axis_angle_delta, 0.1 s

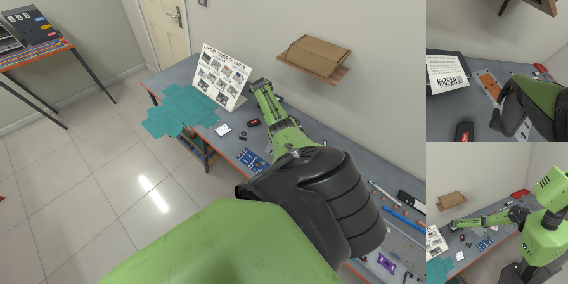R 415 -605 101, -1 2 -100, -63 -78 -1, 6, tips 17 32 107, 18 62 108, 6 44 74, -10 40 66. Base. Camera 108 -36 741, 44 -27 -86, -53 -85 0

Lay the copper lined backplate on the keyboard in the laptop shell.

position: -2.1 -0.9 -0.4; rotation: -0.11 0.07 -0.99 9.6; gripper: 0.6; thumb: 0.0 0.0 0.0; index: 0.0 0.0 0.0; middle: 0.0 0.0 0.0; ring: 0.0 0.0 0.0
base: 0.0 0.0 0.0
